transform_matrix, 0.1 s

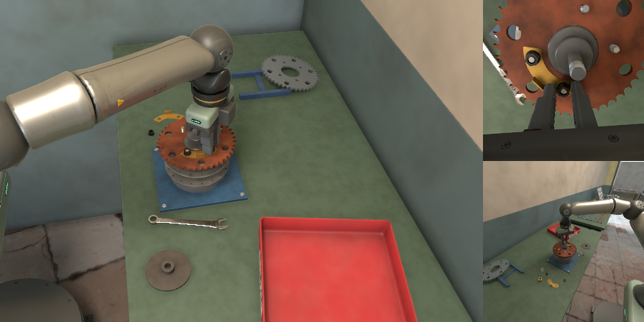R 600 -14 123, 0 0 -100, 60 80 0, 17. Camera 487 -669 777, 18 66 -73, 97 -22 4
matrix: -0.803 0.597 0.001 0.600 0.597 0.803 0.001 -0.014 0.000 0.001 -1.000 0.123; gripper: 0.017

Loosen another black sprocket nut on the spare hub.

matrix: -0.706 0.709 0.001 0.600 0.709 0.706 0.001 -0.014 0.000 0.001 -1.000 0.131
